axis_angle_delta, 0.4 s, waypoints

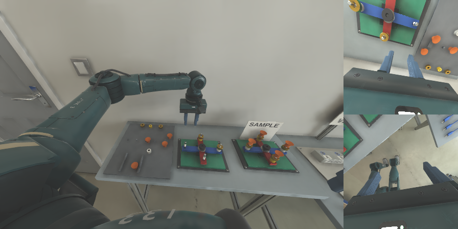R 331 -279 259, 0 0 -100, 0 -100 0, 110. L 527 129 136, 0 0 -100, -38 93 -1, 36. Base. Camera 108 36 505, 72 33 -61, 42 -91 0

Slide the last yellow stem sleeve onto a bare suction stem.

right position: 0.0 0.0 -0.1
left position: -0.1 5.3 0.0; rotation: 0.00 0.01 1.00 47.3; gripper: 3.2
base: 0.0 0.0 0.0
